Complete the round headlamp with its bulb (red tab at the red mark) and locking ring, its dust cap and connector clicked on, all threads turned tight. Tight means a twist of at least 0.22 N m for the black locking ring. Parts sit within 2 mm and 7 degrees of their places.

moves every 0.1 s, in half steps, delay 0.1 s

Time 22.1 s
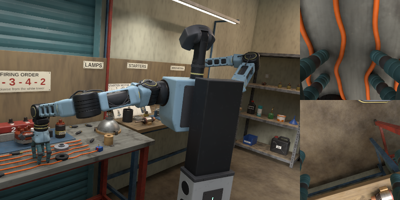C511 R581557618500600500409500458112t519434631i519566631m481566631r481434631e647493578 L387624490500600500433500574048t519531631i519467631m481465631r481533631e449548450

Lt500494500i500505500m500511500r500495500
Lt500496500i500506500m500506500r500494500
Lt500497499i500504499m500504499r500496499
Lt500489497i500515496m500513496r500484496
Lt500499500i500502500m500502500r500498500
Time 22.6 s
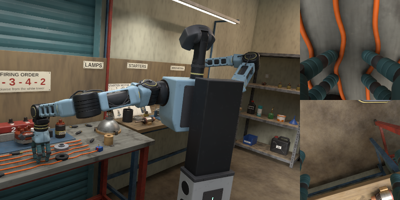C511 R581557618500600500409500458112t519434631i519566631m481566631r481434631e647493578 L387624490500600500433500574028t519522631i519477631m481477631r481523631e449548450

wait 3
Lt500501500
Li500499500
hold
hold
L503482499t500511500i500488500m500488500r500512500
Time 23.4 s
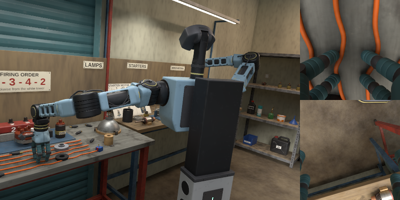C511 R581557618500600500409500458112t519434631i519566631m481566631r481434631e647493578 L387624490500600500433500574027t519521631i519479631m481479631r481521631e449548450

L504462505500504500500t500523500i500477500m500477500r500523500e506504494
L514432524500514500500t500526500i500473500m500473500r500527500e507502492
L528412552500522500500e501500498
L544414586500530500500e490492510
L557430616500534500500e481486522
